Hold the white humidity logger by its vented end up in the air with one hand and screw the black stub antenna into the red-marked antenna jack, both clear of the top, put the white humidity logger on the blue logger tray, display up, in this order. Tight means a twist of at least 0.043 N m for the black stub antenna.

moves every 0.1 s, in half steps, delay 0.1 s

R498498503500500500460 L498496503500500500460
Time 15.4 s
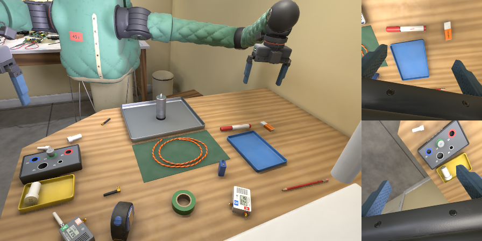C534 R396567358500600500600500501110e278526401 L579570422500600500600500501110e585555541

R502496501500500500460 L490496503
R507496501500498497460 L479498501
R520494497501496493460 L454500500500504500500e501508486
R535494494503494490460 L427500499500506500500e501514476
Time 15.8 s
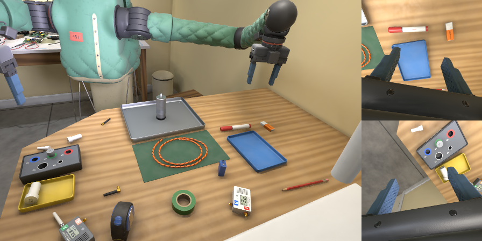C534 R397567358501600500600499502072e278526401 L576570422500600500600500501070e585555541

R550494491504494488460 L401500497500506500500
R559496490504492485479 L383504498500508500500
R561492489503490482500 L370504498500508500500
R563490491503490482500 L364504499500508500500
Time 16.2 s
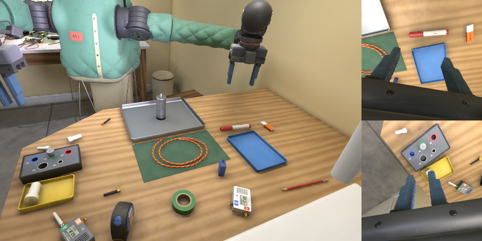C534 R408566356510599503599490507022e284529398 L556572421500600500600500496070e585557537

R564490489503492482500 L367504498499508502500
R564492489503492482500 L367504498499510502500
R563492488503490482500 L370504498500510503500
R564490489502490481500 L366504497500508503500
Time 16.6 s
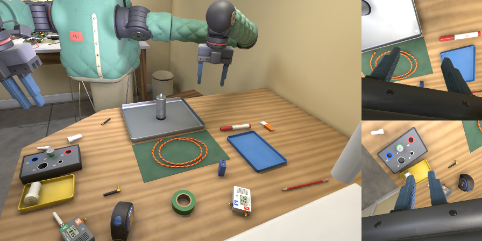C534 R421565353521597508597478513022e292533395 L529573420501600500599499490070e586551529

R564490489503490482500 L366506497499508502500
R564490489503490482500 L364504499500508500500e493432408
R563490491503490482500e557520488 L367504498500508500500e486428401
R560492491502492484500 L371506497500508503500e479412403
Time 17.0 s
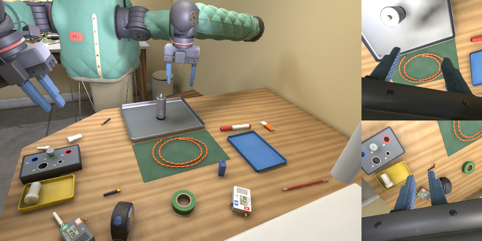C534 R435563350532594512592466519022e302538392 L502575419501600500599499484070e586539514

R560490491502492484500 L374502496500510503500
R562490492503492482500 L373502498499510502500
R561488489503492482500 L366504497499508502500
R563490488503490482500 L366506497499508502500e438418374
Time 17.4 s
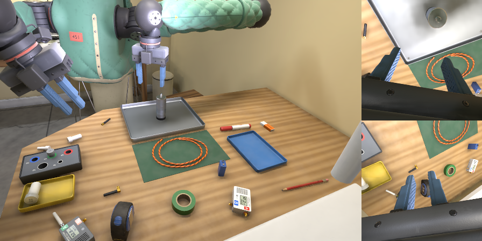C534 R448562348542589517586455523022e312541391 L476577418501600500598499478070e580520493

R561490489503490482500 L368504497500508503500e428426374
R565490492503490482500 L366506497500510503500e418432371
R563488491503492482500 L370508498499510502500e405422378
R565488492503492482500 L376518497499510502500e396420386
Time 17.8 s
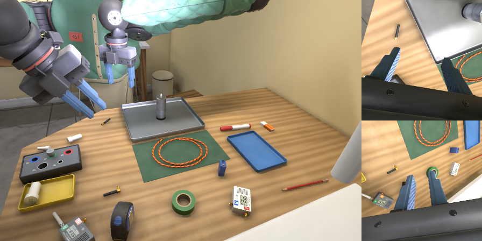C534 R462561345551583523578444528022e323545390 L450579417501600500596499472070e565502468

R561488489503492482500 L398534497499508502500e409450402
R563488491503490482500 L424562500500508503500e430494413
R560490491502492484500 L454582500500508503500e445506430
R555492494501494486500 L480590500499506502500e455504447
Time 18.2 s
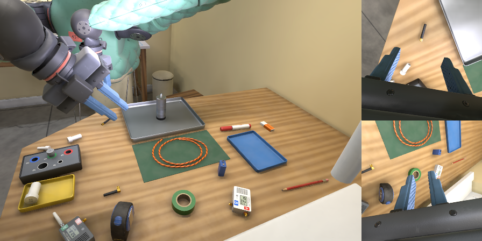C534 R475559342559576529569435531022e336549390 L431588417501600500594499467070e547490448

R541490496501494488500 L492576501499504502500e472514461
R524492498502496491500 L495552504e486522472
R511494499 L496526502e495520484
hold
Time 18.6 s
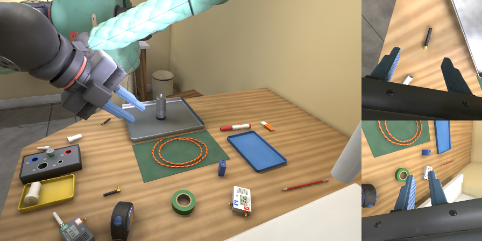C534 R483558341562571533563430532022e345551390 L430603417500600500593500464070e540491440

hold
L499496502
R498496503
hold
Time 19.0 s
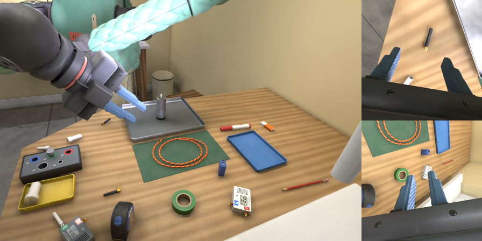C534 R483558341563571532563429532022e346551391 L430603417500600500593500464070e540491439

hold
R496494505 L496494502
R495492506
hold
L498498503
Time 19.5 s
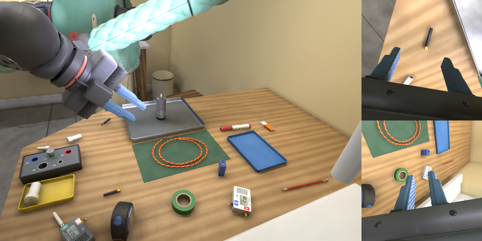C534 R483558341563571532563429532022e345551390 L430603417500600500593500464070e540491439

hold
L499498502500500500460
L500506503500500500460
L503518502500500500460
L507542501501502498479
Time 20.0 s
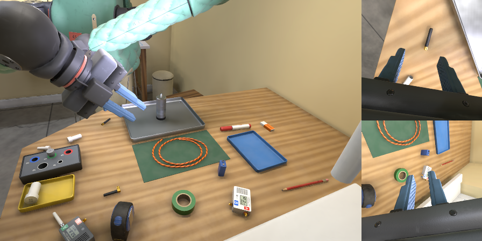C534 R483558341563571532563429532022e345551390 L430604417500600500593500464045e540492439

L513562500e501544476
L513566500e500548474
L509558502e500544477
R498496503 L503540502e495532481
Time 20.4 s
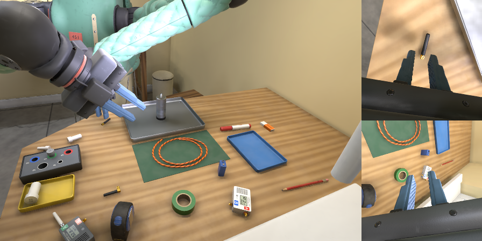C534 R483558341563571532563429532022e345551390 L432615416500600501593500463024e540498436

L499520502e499522489
L499506502
L499500502
hold
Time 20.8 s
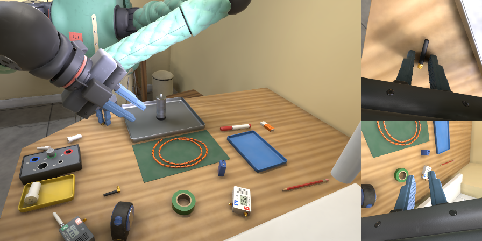C534 R482558341563571532563429532022e345551390 L433621416500600501593500463024e539501434

hold
L499500502498500499483
hold
hold
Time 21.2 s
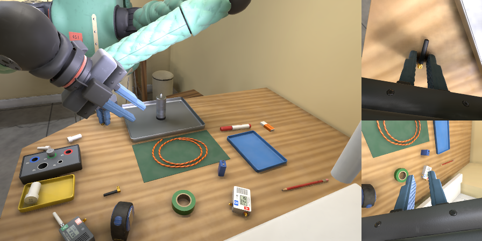C534 R483558341563571532563429532022e345551390 L433621416500600500593500463008e539501433

L499500502
L498494503
L498484503
L497464500499496502500
L497434500499488504500
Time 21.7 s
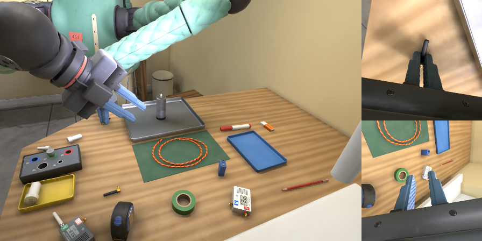C534 R483558341563571532563429532022e345551390 L433620416500600500593500463008e539500434

L497412500499476507500e535476547
L500398497497462510500e545480560
L511402486498448516500e548476572
L526416467498440519500e549470581
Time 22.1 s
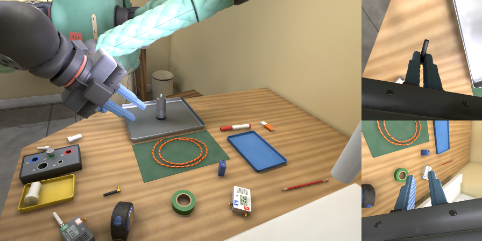C534 R483558341563571532563429532022e345551390 L433604416496600498598504479008e545494444

L541436451500436523500e554494580
L556450434502434524500e568530578
L567462426503436525500e567552570
L571468421504436524500e559554561
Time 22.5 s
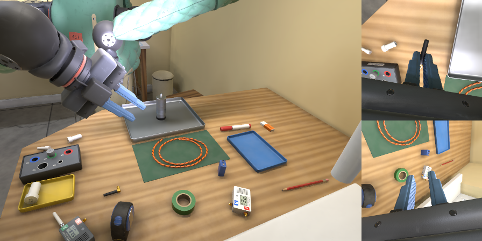C534 R482557341563571532563429532022e345551390 L441590406482598493595519523008e557492462

L572468419506434525500
L571468421509436527500
L571466421511438529500
L570466423512440530500
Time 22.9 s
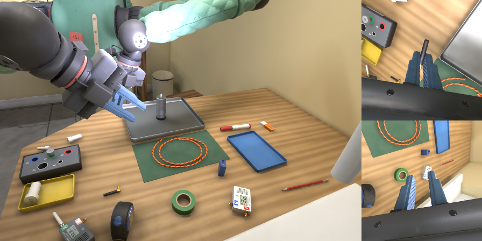C534 R483558341563571532563429532022e345551390 L457584389468594487570533564008e569502475

L572466419514438531500e523538526
L573468422516440532500e518538516
L574466421519440535500e513530510
L571464421522444534500e505524496
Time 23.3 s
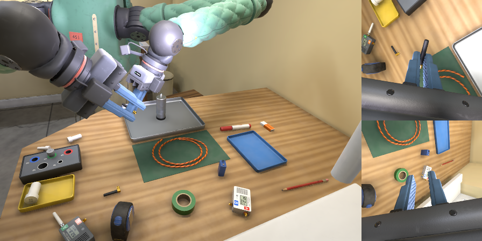C534 R483558341563571532563429532022e345551390 L472578373455587480528535589008e574509482

L568464421524446534500
L564466423524446534500
L552468426524448534500
L532472436521454532500
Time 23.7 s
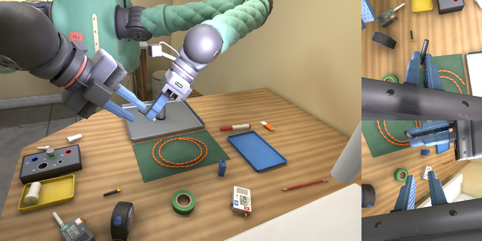C534 R483558341563571532563429532022e345551390 L487571356444578474483520596008e575513483

L508480451518464526500
L493488469512476517500
L488492486507488508500
L491494495503496502500
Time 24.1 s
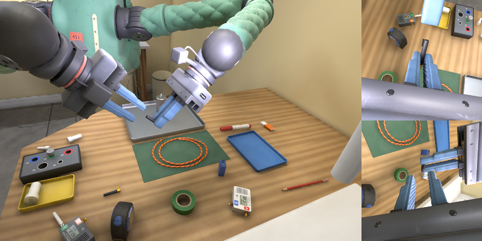C534 R483558341563571532563429532022e345551390 L491568345437571468456502590008e574511480

hold
hold
hold
hold
hold
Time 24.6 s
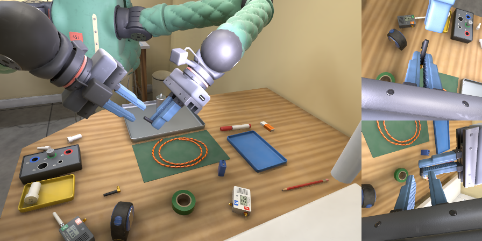C534 R483558341563571532563429532022e345551390 L490567344437571468455500589008e573511479

L496494505
hold
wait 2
R502502504
R506506505500500497500
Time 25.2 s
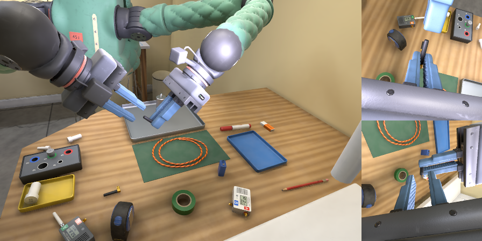C534 R483558341563571532563429532022e345551390 L490567345437571468455500589008e573511479

R512514507501500496500
R515518509
R517520513
R516516512
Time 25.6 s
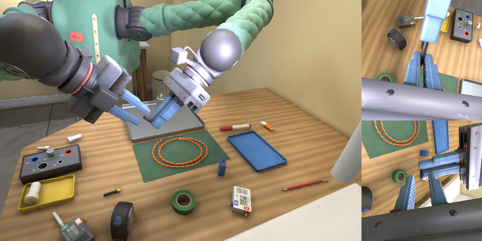C534 R485561342564570533562428532022e346553391 L490567345437571468455500589008e573511479

R511512509
R507506508
hold
hold
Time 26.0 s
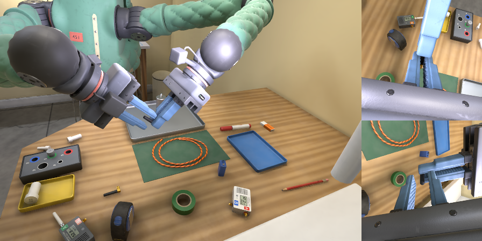C534 R488564344564569533562428532022e348555391 L490567345437571468455500589008e573511479

R499496502500500500484
hold
hold
hold
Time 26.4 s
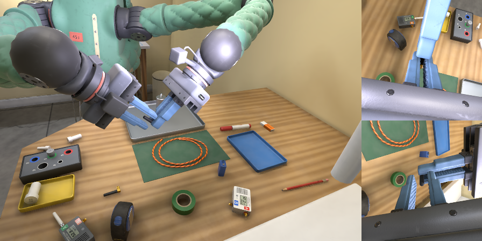C534 R489564344564570533562428532010e348555391 L490567345437571468455500589008e573511479

R496496502
hold
hold
L499496504500498500513
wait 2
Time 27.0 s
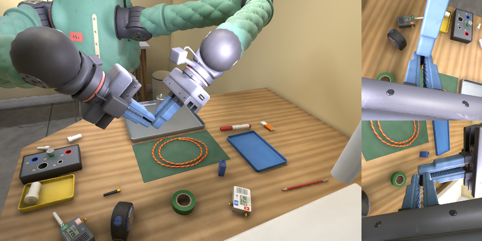C534 R489564344564569533562428532006e348555391 L490567345437571468454500589008e573511479

L499496502
hold
hold
L502496507498502499540
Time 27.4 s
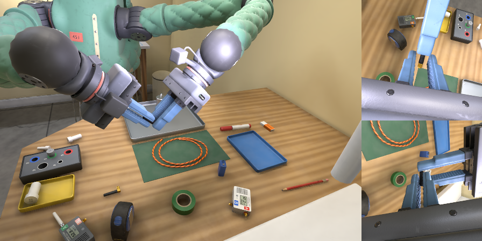C534 R488564344564570533562428532006e348555391 L490567345437571468454500589021e573511479

L511496511498502499540
L528498516495506496525
L546500523493514489500
L560506521486524482500
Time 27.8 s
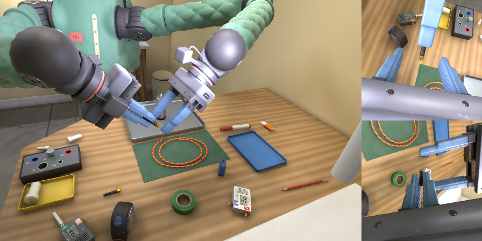C534 R488564344564570533562428532006e348555391 L494568347437571468457503590061e574512481

L566512513481536473500
L566520503476546466500e498514483
L562526495475550463500e492508471
L561530489475552463500
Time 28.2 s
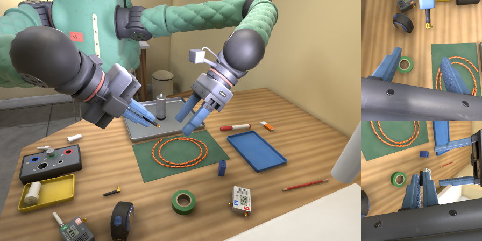C534 R488564344564570533562428532006e348555391 L508571348444579473485522596067e576515484

L561528486477554464500e481480463
L561528489480556464500e479478458
L564526489483560464500
L563528491484560465500
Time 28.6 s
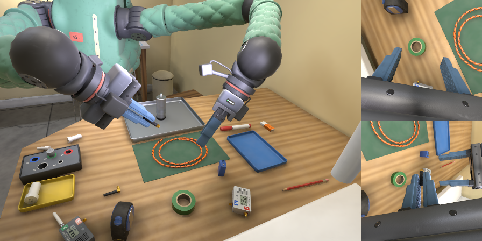C534 R488564344564570533562428532006e348555391 L521578346456588480529535589067e574513481

L564530489486560466500e475482453
L564528489487560467500e472478451
L563524488490562470500
L561526489492564471500
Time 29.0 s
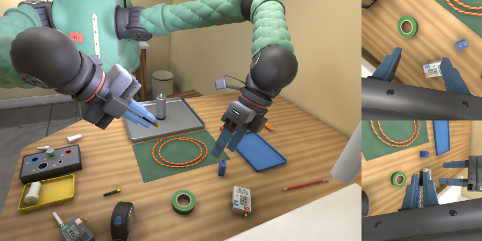C534 R488564344564570533562428532006e348555391 L534585343470595487571531563067e571510475

L561528489496562472500e472492445
L559528490498562473500e466482443
L552532492498564473500e469490446
L541542496500564474500
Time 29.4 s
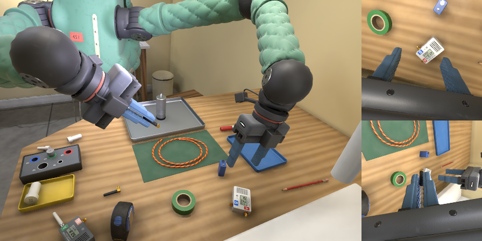C534 R488564344564570533562428532006e348555391 L547591340484599495596516524067e567507468

L526556500502560478500e472506445
L513564500503550482500e465500440
L506568502503538487500e472510448
L500556503501522493500e482522458
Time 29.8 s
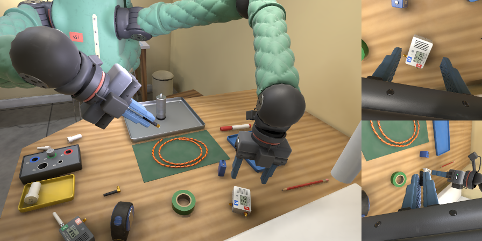C534 R488564344564570533562428532006e348555391 L552604339497600500599503484067e563506461

L499542504500510497500
L498522503
hold
hold
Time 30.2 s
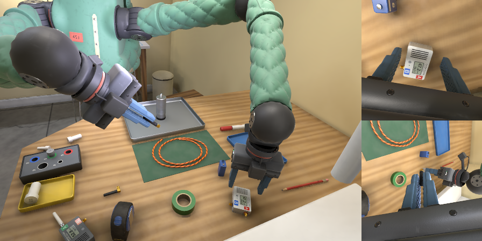C534 R489564344564570533562428532006e348555391 L553613339499600500597501477067e562508458

hold
hold
L498506503500500497496
L495516504e480502467
L494526505e475498463
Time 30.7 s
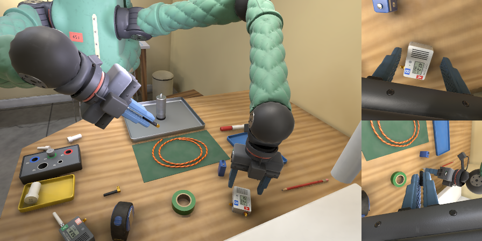C534 R488564344564570533562428532006e348555391 L552613339500600500597500477067e562508458

R498496503 L495528504e477504464
L498522506
L498510503
hold
